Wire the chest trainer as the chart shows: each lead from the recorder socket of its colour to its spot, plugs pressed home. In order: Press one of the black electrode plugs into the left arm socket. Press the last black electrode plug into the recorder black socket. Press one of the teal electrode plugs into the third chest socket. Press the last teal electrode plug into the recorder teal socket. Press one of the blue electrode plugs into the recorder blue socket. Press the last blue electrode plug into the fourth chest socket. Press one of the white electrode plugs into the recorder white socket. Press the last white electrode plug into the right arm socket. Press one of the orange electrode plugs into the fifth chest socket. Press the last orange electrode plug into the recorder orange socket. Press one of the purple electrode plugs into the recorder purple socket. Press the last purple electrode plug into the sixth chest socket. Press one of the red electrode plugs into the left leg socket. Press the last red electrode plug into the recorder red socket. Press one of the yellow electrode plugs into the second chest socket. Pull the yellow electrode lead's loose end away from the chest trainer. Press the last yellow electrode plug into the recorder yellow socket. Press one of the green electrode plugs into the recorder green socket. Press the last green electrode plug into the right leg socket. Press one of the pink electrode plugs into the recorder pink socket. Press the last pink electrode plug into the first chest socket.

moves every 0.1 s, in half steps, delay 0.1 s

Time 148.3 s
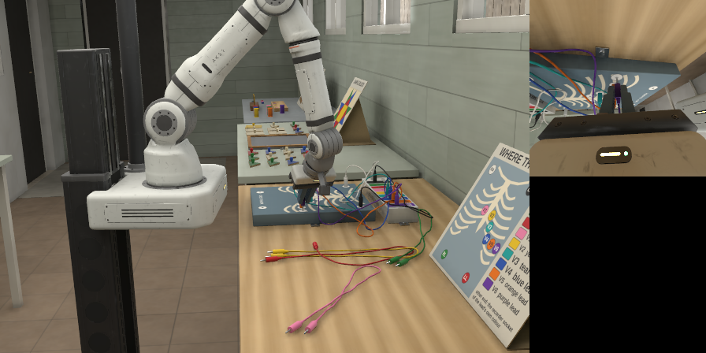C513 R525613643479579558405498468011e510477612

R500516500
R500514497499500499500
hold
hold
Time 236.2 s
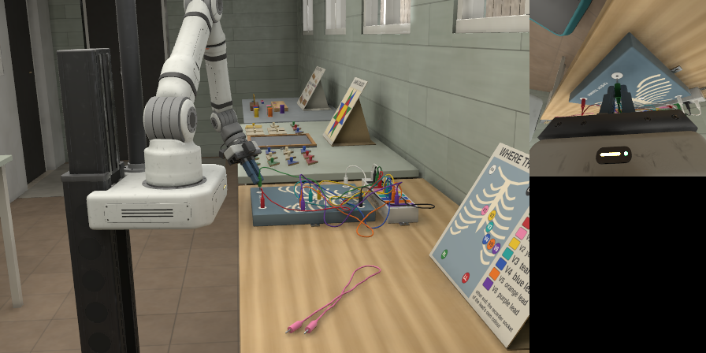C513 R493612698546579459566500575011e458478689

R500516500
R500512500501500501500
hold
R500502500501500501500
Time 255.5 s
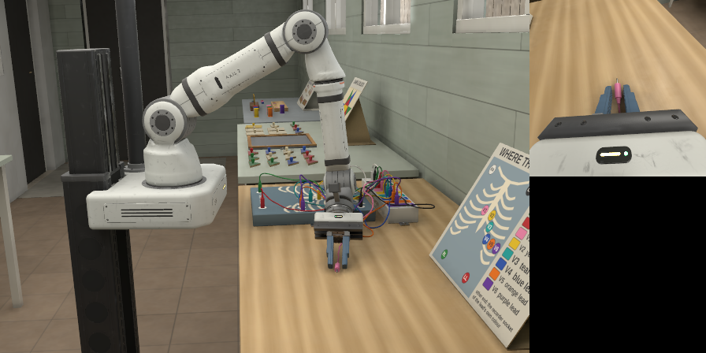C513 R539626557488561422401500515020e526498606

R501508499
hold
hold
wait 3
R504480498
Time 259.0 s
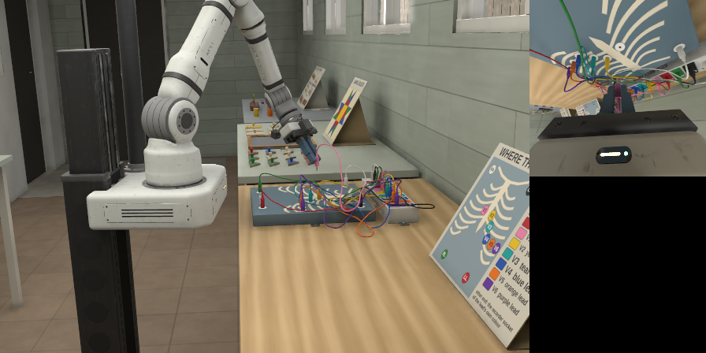C513 R537598684546578457565503576011e481473672

R500566503
R500538500
R500514500501500501500
hold
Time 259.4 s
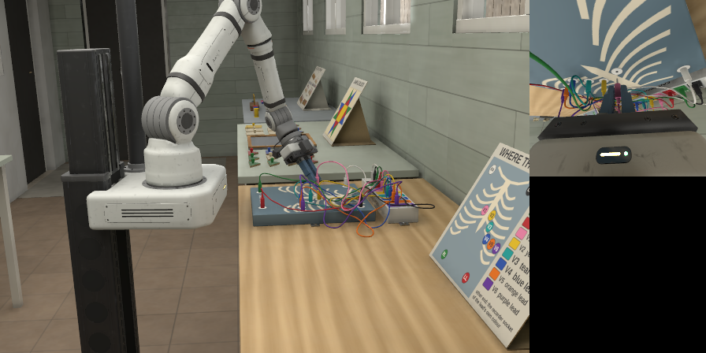C513 R538610684546578458566501575011e485479676

hold
R500500500
R499504499
R499510499
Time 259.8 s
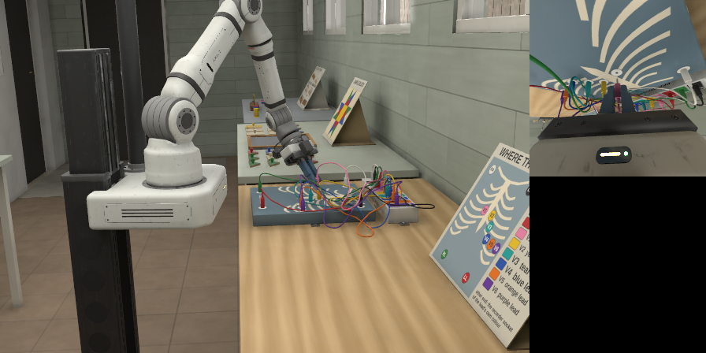C513 R537610684546578458566501575011e485479676

R500514500
R500516500
R500516500
R500518500
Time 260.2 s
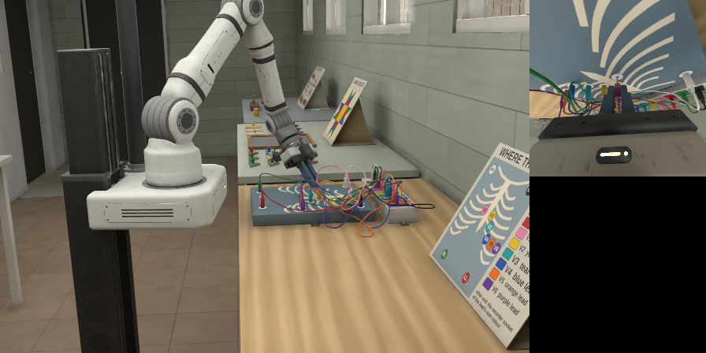C513 R537613684546578458566501575011e486481678

R500516500
hold
hold
hold
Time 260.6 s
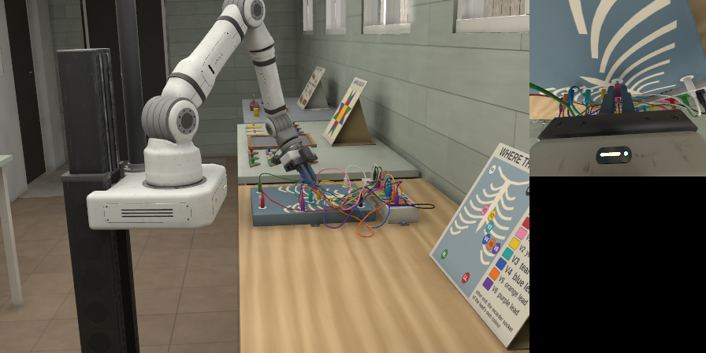C513 R537615684546578458566501575011e487482679

R501510499
R501516499
R501520499
R501520499
hold
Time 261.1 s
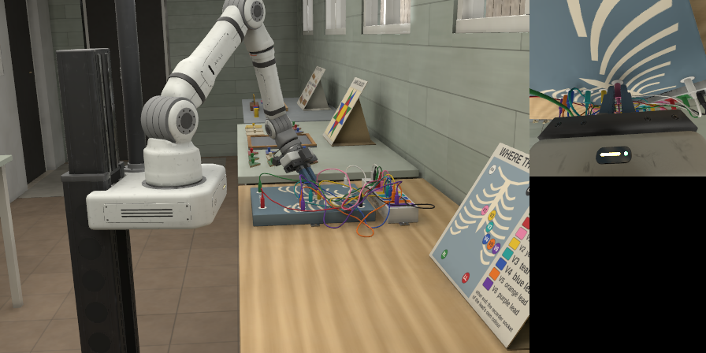C513 R537616684546578458566501575011e487484680

hold
R501506499
R501500499501500501510
R501498499
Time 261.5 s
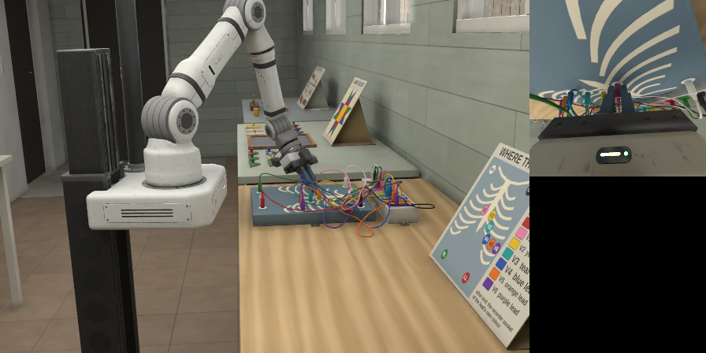C513 R537616684546578458566501575011e487484680

hold
hold
R497496500
R486480509
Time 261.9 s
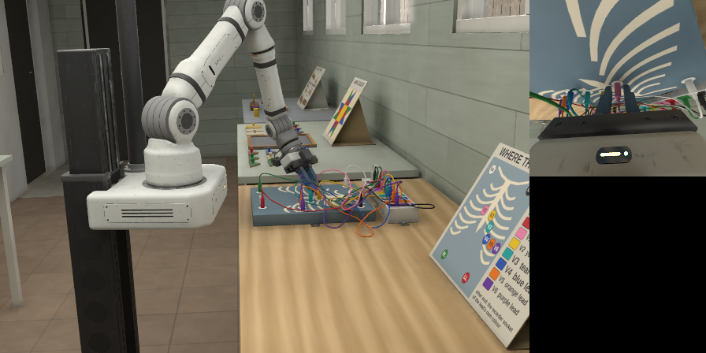C513 R537616684546578458566501575021e487483680

R477460520
R466438532
R464424535501500499500
R469406532505504494500
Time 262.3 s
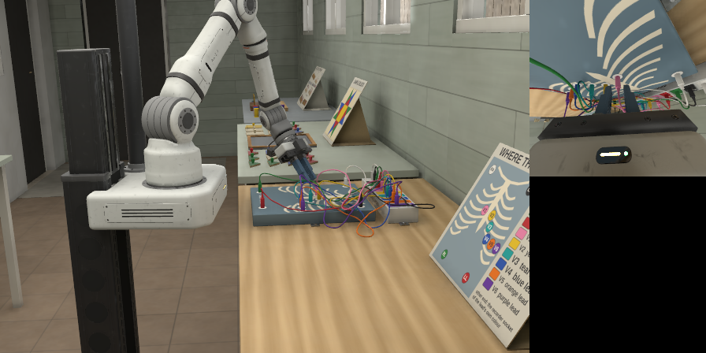C513 R531605690547578458566500575021e479476677

R478392528509508492500
R479388535509516492500
R476394545507526493500
R467412561501536499500
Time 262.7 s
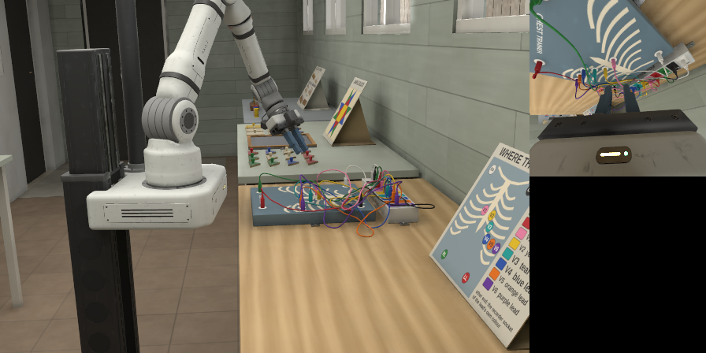C513 R526582697547578458574492567021e468466668

R460428566496542507500
R463450560497540513500
R470470546497530513500
R483486525498516509500
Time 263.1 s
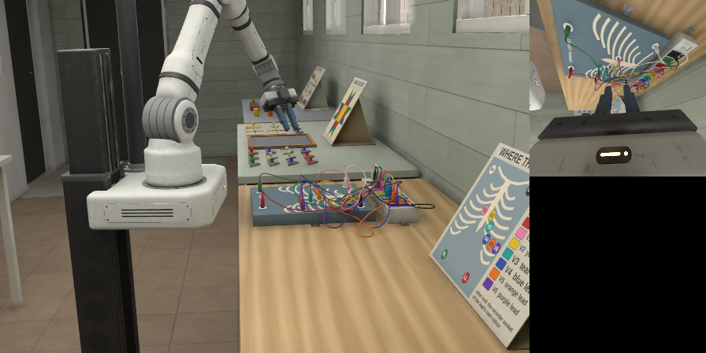C513 R519571709529580447589498546021e467468673

R494496510499506504500
hold
hold
hold
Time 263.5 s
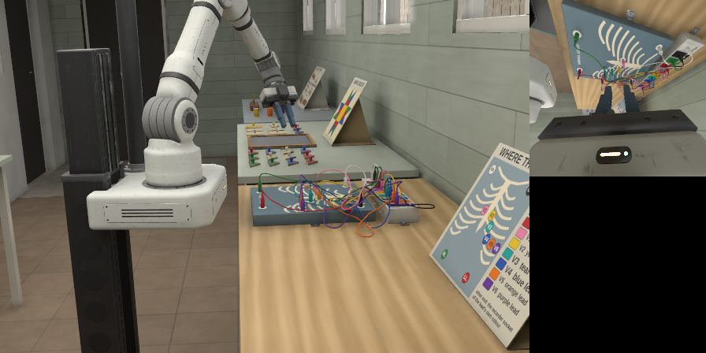C513 R518570711526580446590500544021e468469674

hold
hold
hold
hold
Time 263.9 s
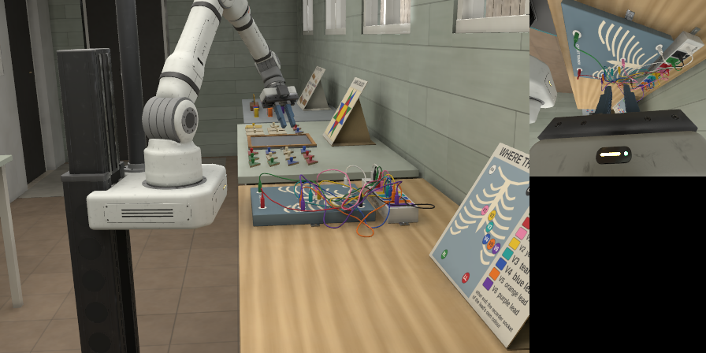C513 R518570711526580446590500544021e468469674

hold
hold
hold
hold
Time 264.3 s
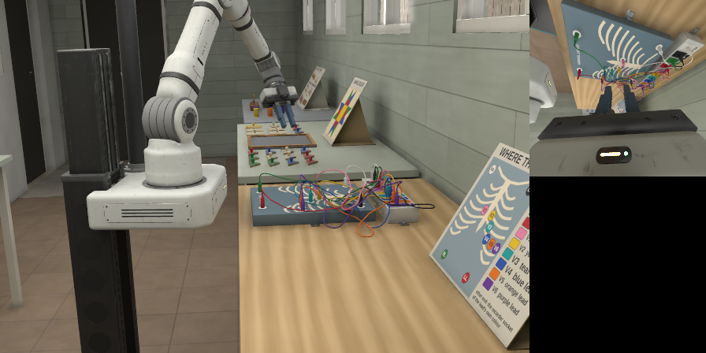C513 R518570711526580446590500544021e468469674

done
